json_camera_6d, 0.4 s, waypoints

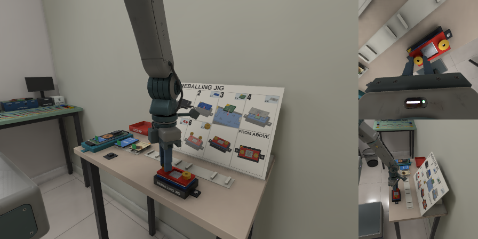R -39 130 499, 0 96 27, 42 25 -87, 23. Base. Camera 1118, 0 -96 -28
{"arm": {"position": [-0.039, 0.130, 0.499], "rotation": [0.908, -0.111, 0.403, 0.418, 0.249, -0.874], "gripper": 0.023}, "base": [0.000, 0.000, 0.000]}

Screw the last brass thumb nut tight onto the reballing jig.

{"arm": {"position": [-0.039, 0.131, 0.499], "rotation": [0.892, 0.129, -0.433, -0.452, 0.244, -0.858], "gripper": 0.015}, "base": [0.000, 0.000, 0.000]}
